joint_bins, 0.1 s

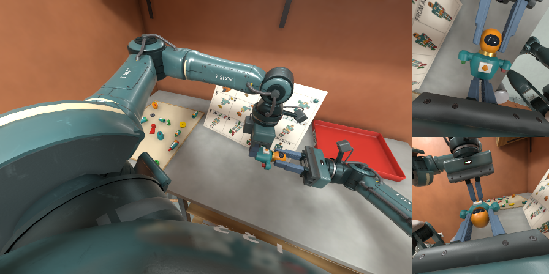R joints 68 4 -97 45 -2 79 -113, 446 129 156, -51 86 6, 86 51 1, 35. L joints 97 49 -98 116 -86 88 10, 402 193 166, -2 3 -100, -83 -56 0, 7. Torso joints 395. Base. Head 47 44. Camera 85 60 527, 49 53 -69, 73 -68 0

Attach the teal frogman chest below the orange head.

128 129 128 127 128 130 128 0 128 130 128 129 129 130 128 1 128 128 128 128 128 128
